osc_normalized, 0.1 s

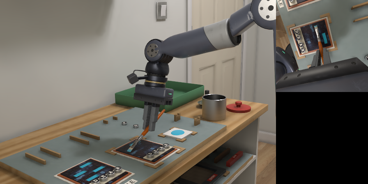R 476 -95 68, 13 22 -97, 90 -43 2, 11. Camera 297 832 414, 21 -95 -25, -98 -21 -4

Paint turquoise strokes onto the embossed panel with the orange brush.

[-0.015, -0.030, -0.001, 0.000, 0.000, 0.000, 0.99]
